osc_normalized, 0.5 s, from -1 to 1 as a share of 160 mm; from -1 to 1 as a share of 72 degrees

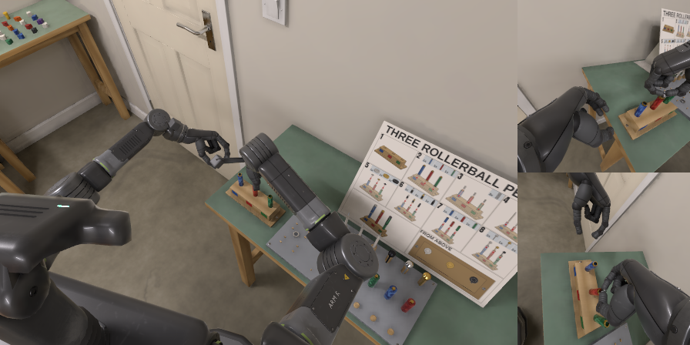R 543 -52 79, -18 -8 -98, 90 38 -20, 0, tips 17 35 106, 19 54 108, 6 43 71, -10 40 63, -21 40 57. L 615 89 59, -37 -56 -74, -84 54 1, 30, tips 15 -25 124, 23 -69 125, 6 -69 125, -10 -40 66, -21 -39 60. Base. Camera 17 -259 868, 57 21 -79, 29 -96 -5

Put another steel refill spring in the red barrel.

[0.015, 0.008, -0.009, 0.048, -0.111, 0.000, 1.00, 0.000, 0.000, 0.000, 0.000, 0.000, 0.000, 0.000, 0.000, 0.000, 0.000, 0.000, 0.000, 0.000, 0.000, 0.000, 0.000, 0.000, 0.000, 0.000, 0.000, 0.000, 0.37, 0.000, 0.000, 0.000, 0.000, 0.000, 0.000, 0.000, 0.000, 0.000, 0.000, 0.000, 0.000, 0.000, 0.000, 0.000, 0.000, 0.000, 0.000]
